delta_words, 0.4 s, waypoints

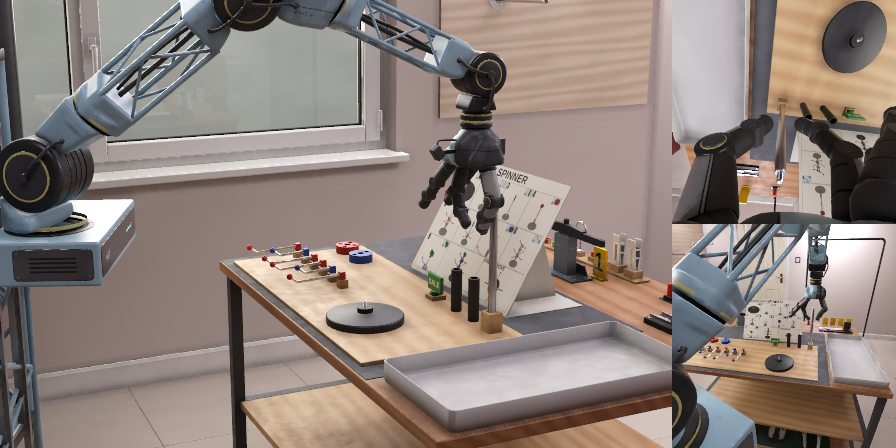R 257 462 1931, -1 100 0, -48 0 88, 28, tips 0 -27 175, 30 125 157, 0 25 178, -30 125 157. Base. Camera 702, 0 24 97, 100 1 0

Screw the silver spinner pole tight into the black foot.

R right 42 down 28 away 21 open 1t500501500i500500500m500499500r500500500
